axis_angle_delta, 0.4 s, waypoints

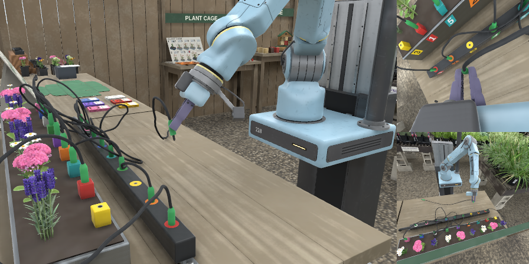R 605 207 161, 61 -7 -79, -34 -92 -19, 10. Base. Camera 886 799 352, -47 -83 -30, -87 49 0

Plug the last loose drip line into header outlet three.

position: 6.4 -2.1 -5.3; rotation: -0.73 -0.36 0.59 16.7; gripper: 0.0
